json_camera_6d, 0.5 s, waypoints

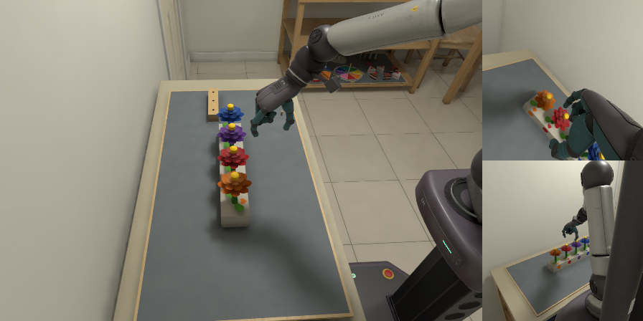R 76 -77 826, -2 70 72, -95 21 -24, 45, tips 15 6 121, 15 88 122, 6 43 74, -10 40 66, -21 39 59. Base. Camera 819, 2 -70 -72
{"arm": {"position": [0.076, -0.077, 0.826], "rotation": [0.318, 0.683, -0.658, -0.948, 0.215, -0.235], "gripper": 0.045, "thumb": [0.015, 0.006, 0.121], "index": [0.015, 0.088, 0.122], "middle": [0.006, 0.043, 0.074], "ring": [-0.010, 0.040, 0.066], "little": [-0.021, 0.039, 0.059]}, "base": [0.000, 0.000, 0.000]}

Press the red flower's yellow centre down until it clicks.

{"done": true}
